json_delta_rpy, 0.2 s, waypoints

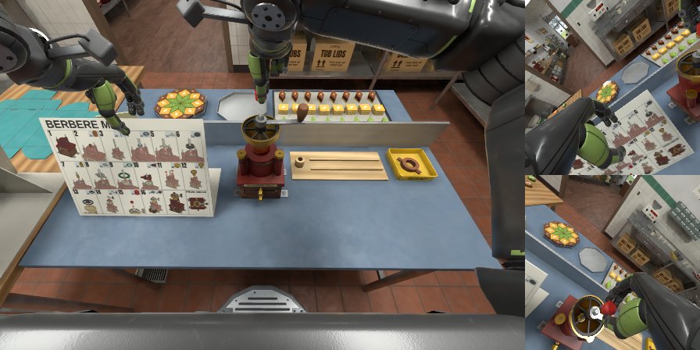R 497 5 358, 0 0 -100, 100 0 0, 16, tips 15 30 124, 23 62 125, 6 60 124, -10 43 56, -22 42 51. L 430 267 342, 0 0 -100, -100 1 0, 43, tips 15 -18 124, 24 -75 126, 6 -76 125, -10 -40 66, -22 -39 59. Base. Head 0 54. Camera 96 2 618, 58 0 -81, 0 -100 0

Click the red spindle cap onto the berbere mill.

{"right": {"position": {"x": 6.5, "y": 0.6, "z": -22.4}, "rotation": {"roll": -0.1, "pitch": -0.3, "yaw": -0.3}, "grip": 0.01, "thumb": {"thumb_x": 3.5, "thumb_y": 28.0, "thumb_z": -10.5}, "index": {"index_x": -2.0, "index_y": -17.5, "index_z": -6.5}, "middle": {"middle_x": 0.0, "middle_y": -10.5, "middle_z": -4.5}, "ring": {"ring_x": -1.0, "ring_y": -0.3, "ring_z": 0.2}, "little": {"little_x": 0.4, "little_y": -0.1, "little_z": 0.3}}, "left": {"position": {"x": 0.1, "y": -0.1, "z": 0.0}, "rotation": {"roll": 0.1, "pitch": 0.0, "yaw": 0.0}, "grip": 0.45, "thumb": {"thumb_x": 0.7, "thumb_y": 0.6, "thumb_z": -0.1}, "index": {"index_x": 0.0, "index_y": 0.1, "index_z": 0.0}, "middle": {"middle_x": 0.0, "middle_y": 0.1, "middle_z": 0.0}, "ring": {"ring_x": 0.0, "ring_y": 0.0, "ring_z": 0.2}, "little": {"little_x": 0.2, "little_y": 0.0, "little_z": 0.0}}, "base": {"forward": -0.2, "left": -0.1, "turn_left": 0.0}}
